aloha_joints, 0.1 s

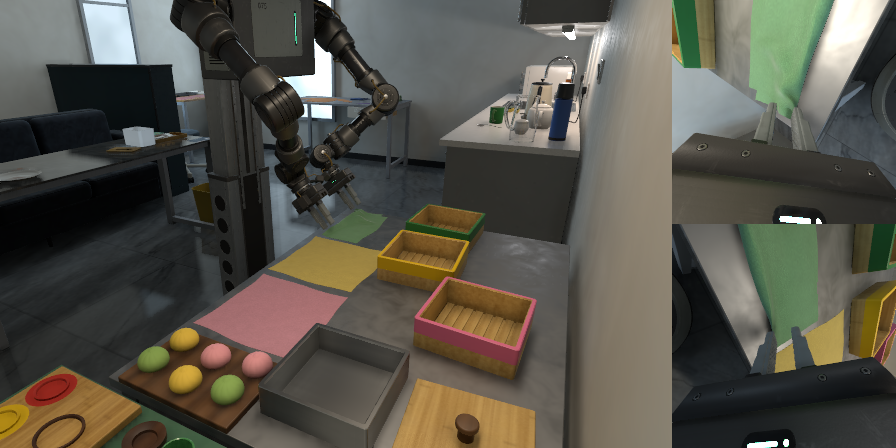R joints 56 2 -144 95 -11 -77 58, 362 -61 36, 63 11 -77, 76 13 64, 22. L joints 47 13 -142 100 21 -90 38, 326 141 36, 63 12 -77, -75 -14 -64, 22. Torso joints 945. Base. Camera 1158 -1051 548, -56 73 -38, 80 61 -1
[0.824, 0.221, -2.485, 1.738, 0.367, -1.571, 0.666, 0.20, 0.972, 0.032, -2.514, 1.657, -0.196, -1.338, 1.018, 0.20, 0.945, 0.000, 0.000, 0.000]

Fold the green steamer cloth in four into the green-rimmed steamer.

[0.838, 0.214, -2.497, 1.797, 0.370, -1.621, 0.674, 0.20, 0.974, 0.053, -2.494, 1.723, -0.210, -1.391, 1.009, 0.20, 0.945, 0.000, 0.000, 0.000]
